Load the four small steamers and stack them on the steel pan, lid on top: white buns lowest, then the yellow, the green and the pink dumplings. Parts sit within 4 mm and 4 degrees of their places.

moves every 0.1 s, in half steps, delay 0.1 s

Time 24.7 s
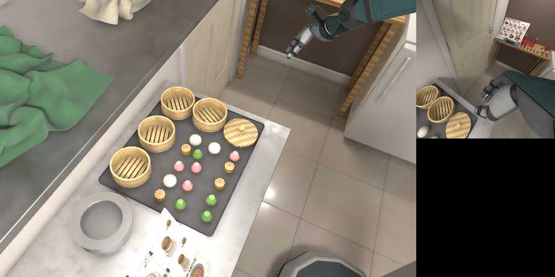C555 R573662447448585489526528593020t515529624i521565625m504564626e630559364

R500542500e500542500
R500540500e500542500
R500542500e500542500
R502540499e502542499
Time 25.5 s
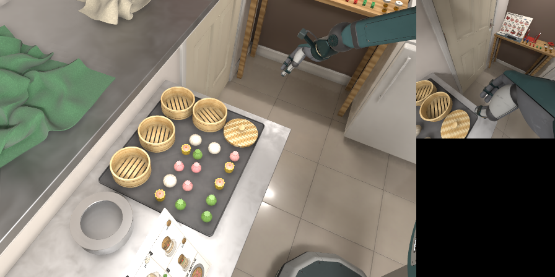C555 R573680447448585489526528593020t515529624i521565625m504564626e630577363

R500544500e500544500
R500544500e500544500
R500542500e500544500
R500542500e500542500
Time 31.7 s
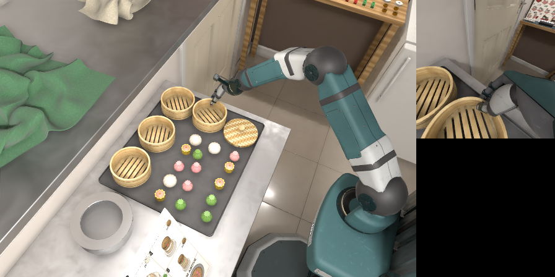C555 R519742469449585485519528594004t515538625i521555626m504558625e578628397

Rt500504499i500498499m500498500
Rt501510496i499495497m500495499
Rt501514494i499493496m500494498
Rt501513495
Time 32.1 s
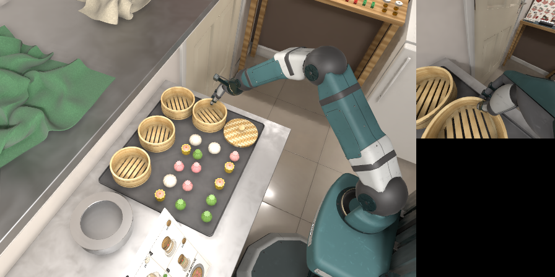C555 R519742469449585485519528594001t515540624i521554625m504556625e578628397

R500492500i500491497
R500478500t502513496m500495499
R499454498
R499432496m501495498
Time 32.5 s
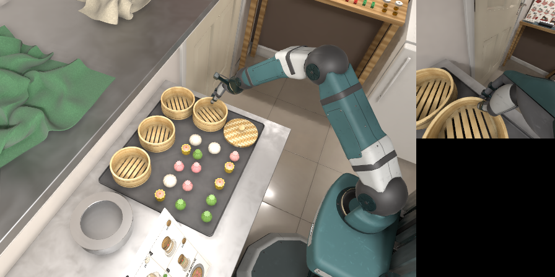C555 R520737469449585485519528594000t515540624i522553625m504556625e579626395

R490422478500496500500t502515494i498491496
R475424447500490500500m501495497
R460436421500486500500
R450454406499484498500t503515495
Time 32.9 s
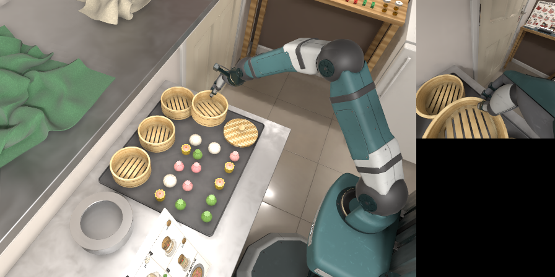C555 R515722460450585483513527595000t514540624i520553625m505556625e581615386

R442470402499482498500
R436478401499480498500
R434484400500478500500
R432486398500478500500
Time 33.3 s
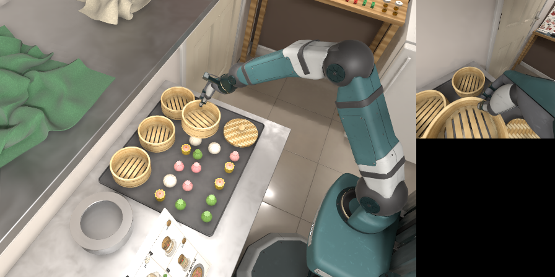C555 R504717439454585476500527596000t514540624i520553625m505556625e578609376

R431488400498478501500
R429490401497478499500
R426492403497478499500
R423494402500478500500
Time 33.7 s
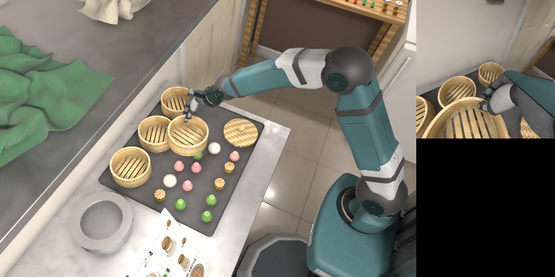C555 R490715419458585468485528595000t514540624i520553625m505556625e574608368

R421494404500478500500
R423496405500478500500
R421496406500480500500
R419498408498480501500
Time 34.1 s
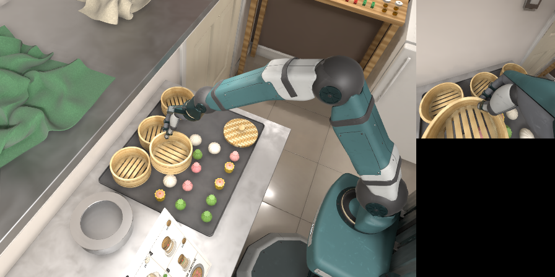C555 R474714400464585462470528591000t514540624i520553625m505556625e567610362

R418498409498480501500
R417500411500480500500
R419502417500482500500
R423504427498484501500t504515495
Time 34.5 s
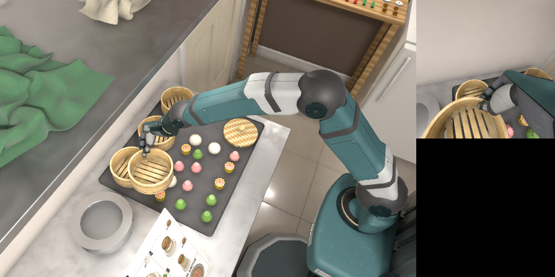C555 R458714383470585457457528586000t514540624i520553625m505556625e559615357

R437508441499488503500
R454512459499492503500
R473512475
R488506489500498500500
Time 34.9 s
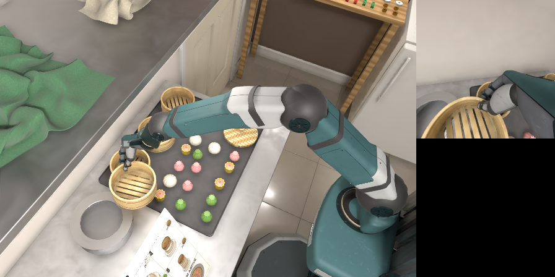C555 R447717373472585455452528583000t515540624i520554625m505556625e553621354

hold
hold
R502500499
R494500495
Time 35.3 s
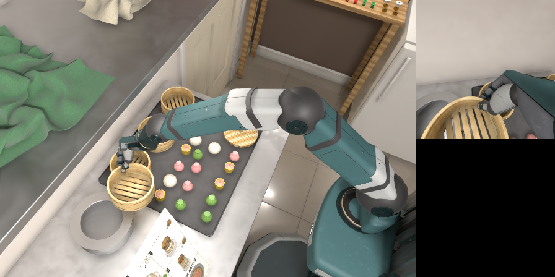C555 R447717373472585455451528583000t515540624i520554625m505556625e552621354

R484500487498498501500
R470502474499496498500
R455502463499494498500
R440502452499492498500
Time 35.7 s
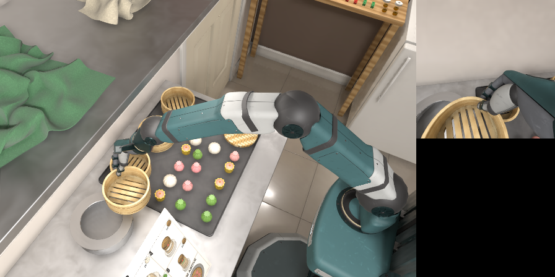C555 R441717368474585454449529581000t515540624i520554625m505556625e549625352

R430504444500490500500
R429508442500488500500
R435512448500490500500
R450516459500494500500
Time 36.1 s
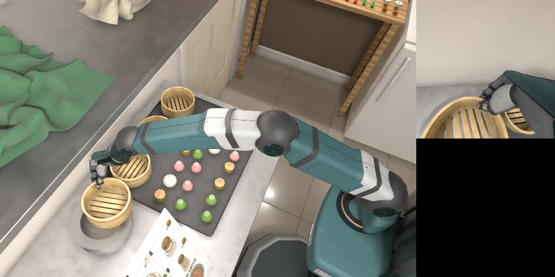C555 R427719357479585452443529577000t515540624i520554625m505556625e540639349

R469520473498496501500
R484518484
hold
R499502498
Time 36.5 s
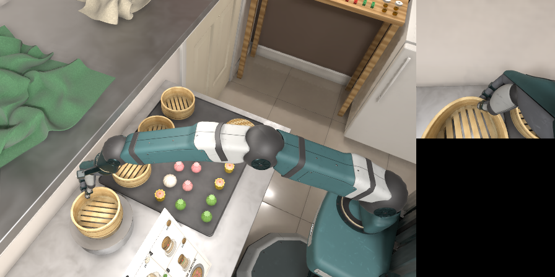C555 R423722353479585452442529576000t515540624i520554625m505556625e537646347

hold
Rt505515494i500491497m500494498
R500506500
R503516501501498502500
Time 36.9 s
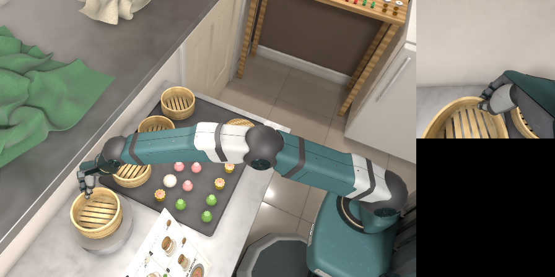C555 R423723353479585452442529576000t516540624i521554625m504555625e537646347

R503526501
R503528501
R500524500
R500518500
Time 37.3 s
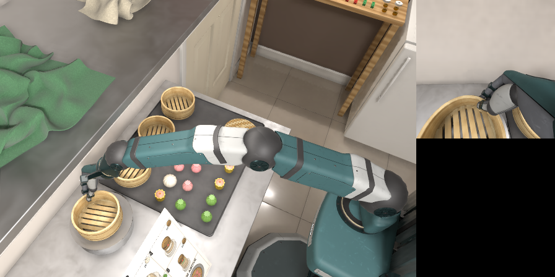C555 R423728354479585452441528576000t516540624i521554626m504555625e536648347

R502512499
R502506499
hold
hold
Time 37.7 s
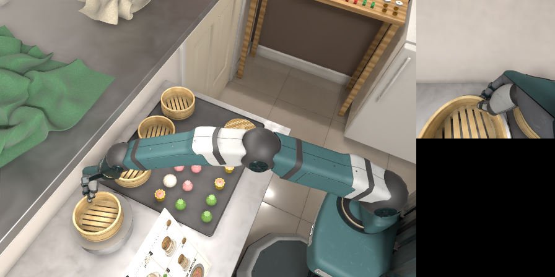C555 R423729354479585452441528576000t516540624i521554625m504555625e536648347

R500490500
R500478500
R500480500t503514494
hold
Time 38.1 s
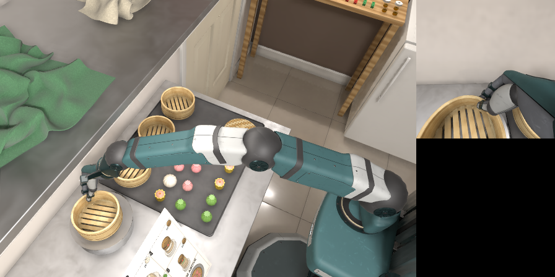C555 R423727354479585452441528576000t516540624i521554625m504555625e537647347

hold
hold
R502502499504496502500
R503504501505492504500
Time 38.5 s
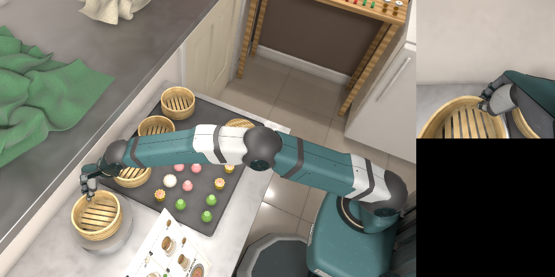C555 R423727354479585452440527575000t516539624i521553625m504554625e537646347

R503508501505494504500
R500510500
R502510499
R500508500
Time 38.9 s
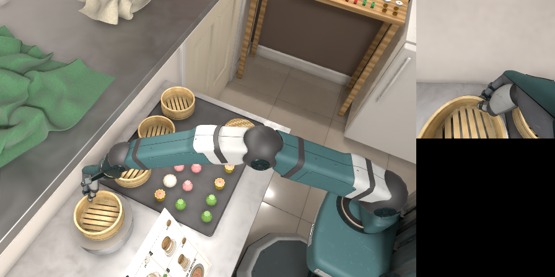C555 R423729354479586454437524574000t516539624i521553625m504554625e537646347

R500504500
hold
hold
Rt501508498i500496498m500498499
Rt500501500i500500501m500499500
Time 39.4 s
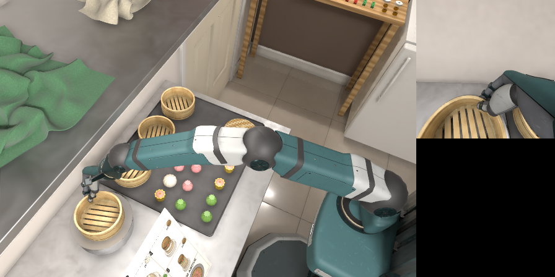C555 R423729354479586454437524574000t516539624i521553625m504554625e537647348

Rt500498500i500502500m500502500
Rt500496500i500504500m500505500
Rt500493500i500510500m500508500
Rt500493499i500509499
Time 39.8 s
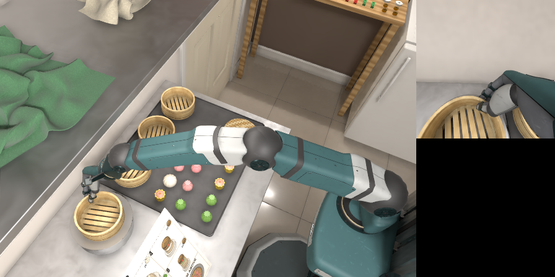C555 R423730354479586454438525574006t515536624i521556625m504557625e537647347

Rt500496500i500505500
Rm500501500
R500494500
R502484499
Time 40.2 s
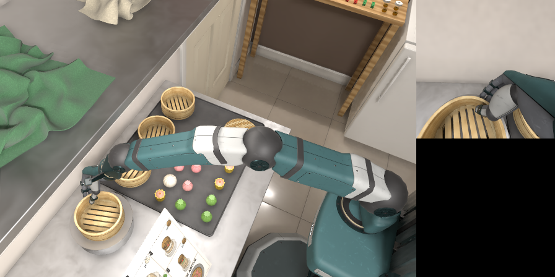C555 R423730354479586454438525574017t515531624i521563625m504563625e537647347

R503470501
R503454505
R511448516500502500500
R522452531500504500500
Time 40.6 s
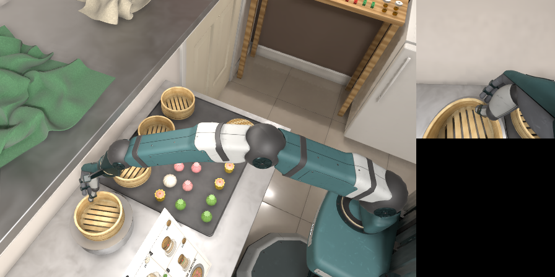C555 R424722355478586454438524574017t515531624i521563626m504563625e539641348

R527464535500506500500
R523474533500506500500
R515486521
hold
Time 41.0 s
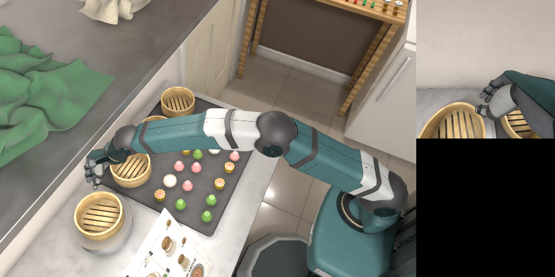C555 R429715361476586455441524577017t515531624i521563626m504563625e543634350

hold
hold
Rt500499500i500502500
Rt499490502i499513503m500494496
Rt499475502i497528502m501482476
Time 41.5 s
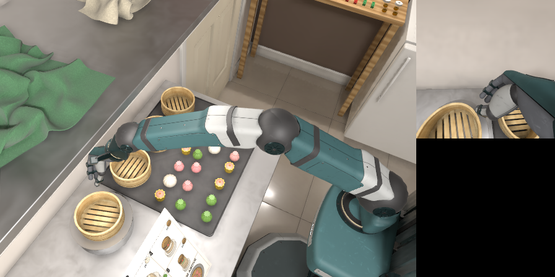C555 R429715362477586455441524577018t515530624i521563626m504563625e543634350

Rt500466500i496536499m501482461
Rt501467497i495531495m502487460
Rt501477496m501498473
Rm501500487
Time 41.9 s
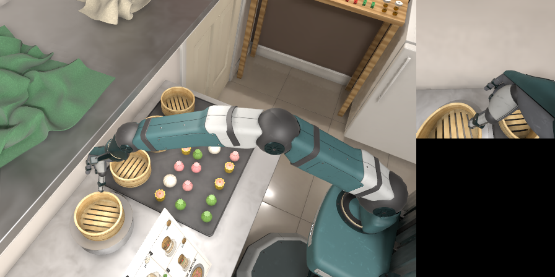C555 R429715362477586455441524577062t515496625i517601625m506543584e543634350

Rm500501494
hold
hold
R513500505t500504501i500496501
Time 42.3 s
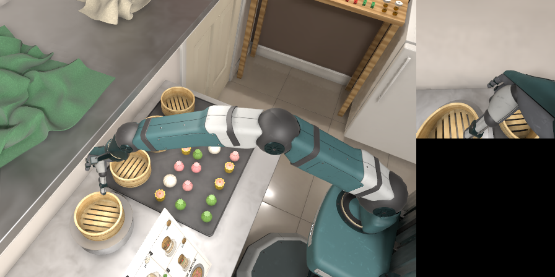C555 R429715362477586455441524577072t515488623i516606623m506544575e543634350

R530502511501502497500t500517502i500481502
R550506519502500496500
R563508525504498495500t500514501i500485501
R579510530505496494500t500510500
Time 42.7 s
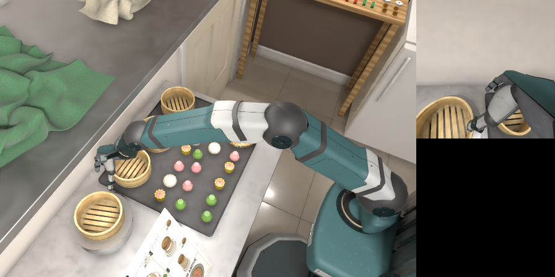C555 R438716365478587456441524577047t516504625i516588625m506544575e547627351

R589512534506494491500t500509499i500495500
R594516537508494490500t500504500i500495500
R593518536506494488500t500504500
R593522536506494488500t500503500i500496500m500500499
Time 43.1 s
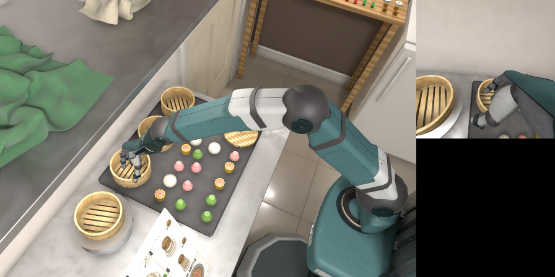C555 R457720373485590460440524576037t516511625i516582625m506544575e556617354

R593526536506494488500t499502500i499499500
R590534535506494488500t500504500i500494500
R582542534505494489500t500499500i500501500
R563554525503494491500t500499500
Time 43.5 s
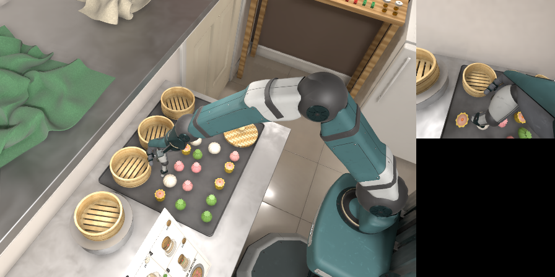C555 R476727379493593463438525575032t515514625i515578626m506544574e562612357

R542558519503496493500
R524554510
R512542506
R505522504
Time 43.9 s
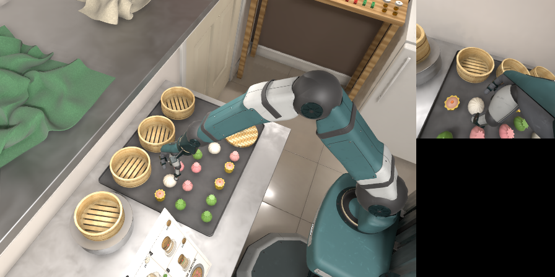C555 R482737382497593464438526574035t515512625i515581625m506544574e559616360

R501508502
hold
hold
R493524500
R488546501500498500500
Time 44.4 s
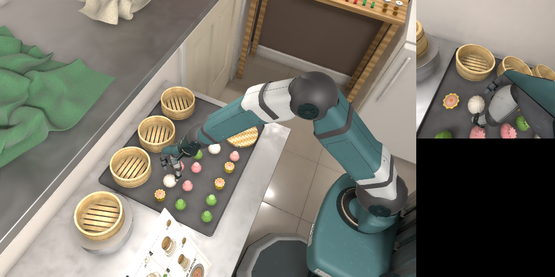C555 R482739382497593465438526574035t515512625i515581625m506544574e558618360

R490550500
R497538499
R500520500
hold
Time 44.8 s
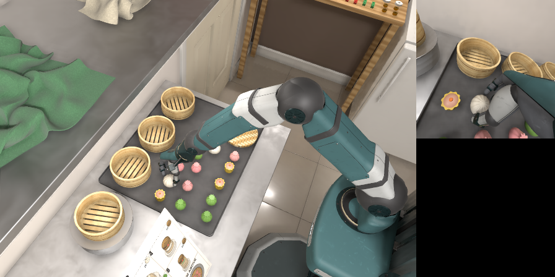C555 R481748382497593465437526573035t515512625i515581625m506544574e553623362

R500502500
hold
Rt500505500i500495500
hold
hold
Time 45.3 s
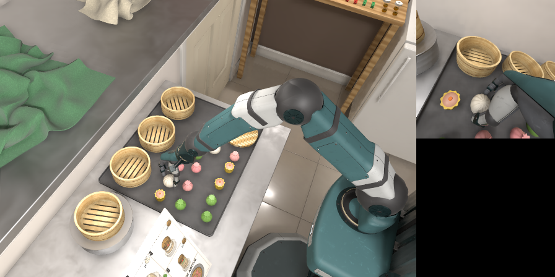C555 R481748382497594465437526573031t515515625i515578625m506544574e553623362

Rt500504500i500495500
Rt500504500i500495500
Rt500504500i500495500
Rt500502499i500498499
Rt500506499i500494499m500500498
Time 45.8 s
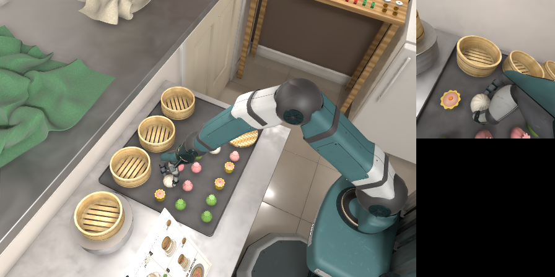C555 R481748382497593465437526573026t515518625i515574626m506544574e553623362

R500498500t501509498i501491498m500500497
R500488500m500500497
R500472500t501510499i501491499m500500497
R499452498m500500497
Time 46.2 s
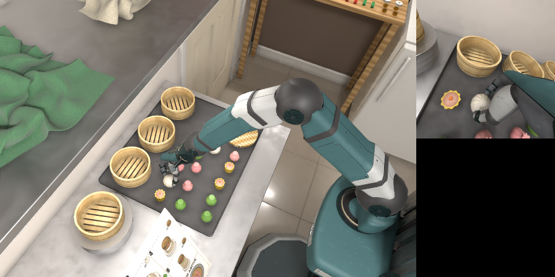C555 R481747382497593465437526573025t515519624i516573625m506544571e555621361

R494434495m500500497
R481420484500496500500m500500497
R468414471500492500500
R452420455500488500500i501490498m500500497
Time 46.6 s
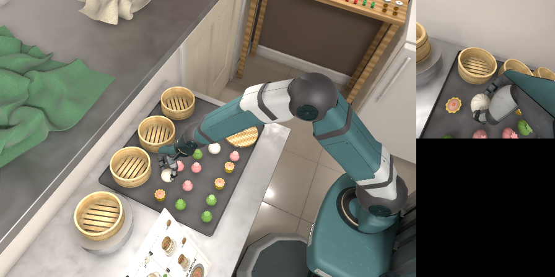C555 R478733380497593465436526572025t515519624i515574626m506544567e560614357

R439432443499486498500
R430446434499484498500m500500497
R426458427500484500500
R424468426500484500500
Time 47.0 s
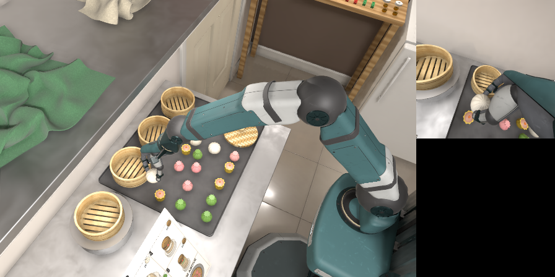C555 R466719368502593464429526565025t515519625i516573625m506544564e558614351

R422474425500484500500m500501499
R421482424500486500500
R422488425499486503500
R431500431499488503500
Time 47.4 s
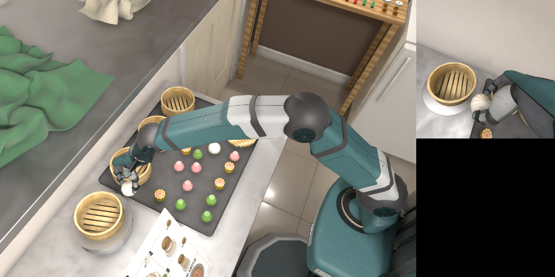C555 R450714353506593465422527557025t515519625i516573625m506545563e549623345

R440514442500490500500
R462526463500494500500
R481530479
R494520492
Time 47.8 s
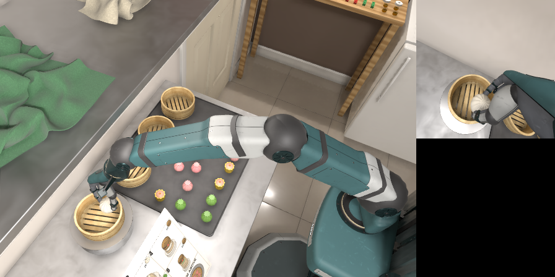C555 R439718343509593465419527552025t515519625i516573625m506545563e543632342

hold
hold
hold
R501524502
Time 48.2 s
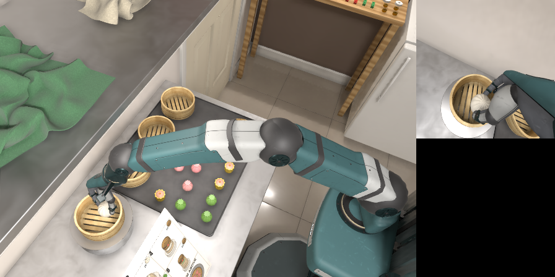C555 R439720342508593465419526552025t515519625i516573625m506545563e543633342

R501548502501500502500
R500556500
R500544500
R502532499500500500500
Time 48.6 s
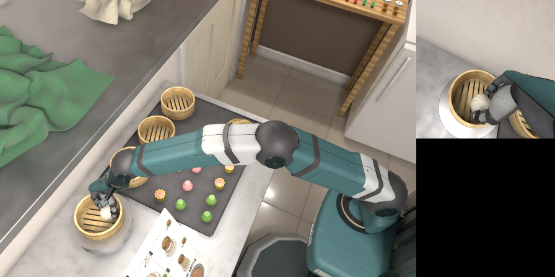C555 R439728342508593465418526552025t515519625i516573625m506545563e540637342

R500522500
hold
R501504502
hold
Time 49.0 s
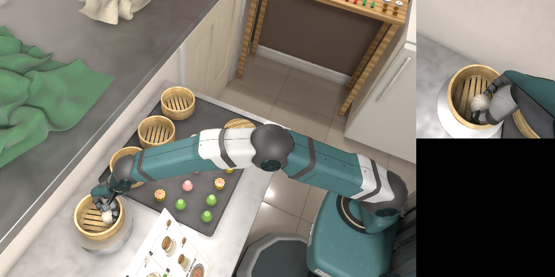C555 R439732342508593465418526552025t515519625i516573625m506545563e540638342

hold
Rt500507499i500493499
Rt500502500i500498500
Rt500499500i500501500
Rt500497500i500503500
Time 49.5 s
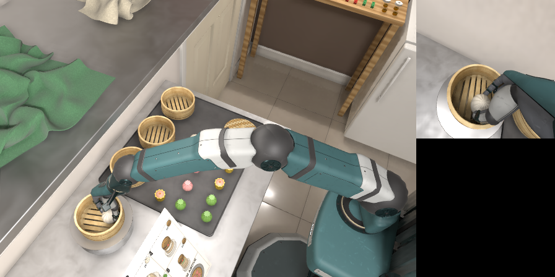C555 R439732342508593465418526552026t515518625i515574626m506545563e540638342

Rt500496500i500504500
hold
Rt500499500m500499503
Rm500499504
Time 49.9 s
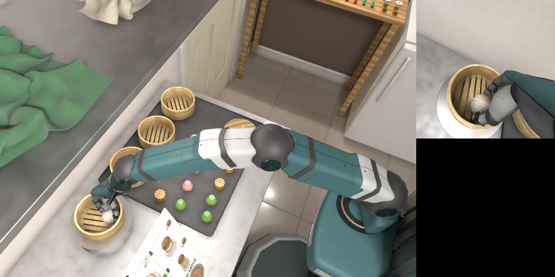C555 R439732342508593465418526552031t515515625i515578626m506545563e540638342

R500498500
R500486500
R500472500
R504450502m500500504
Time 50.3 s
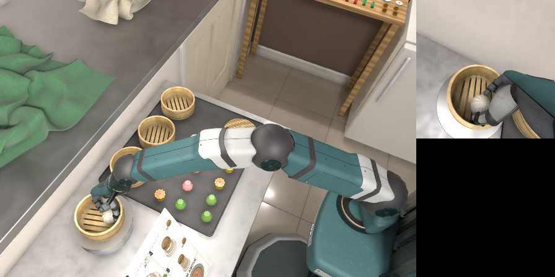C555 R439731342508593465418526552031t515515625i515578626m506544567e540637342

R507434507m500500505
R521428527501502502500m500500506
R538434549502506503500
R555454569502508506500
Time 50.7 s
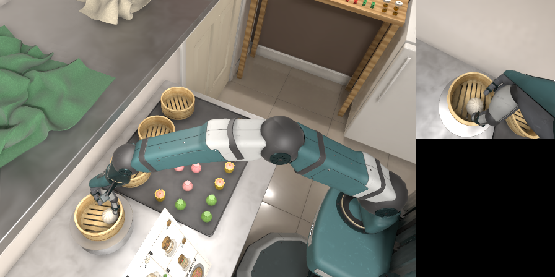C555 R442718346506594466419525553031t515515625i515578626m506544572e547626344

R566478581505510507500m500500501
R567500587505510507500m500500501
R567510587505510507500
R567518587503512505500
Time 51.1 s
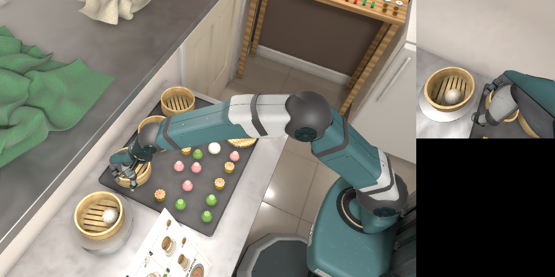C555 R454714362499595468421519559031t515515625i515578626m506544574e557615350

R569520586505512504500
R567524587506512505500
R567526587506512505500
R569528586506514505500
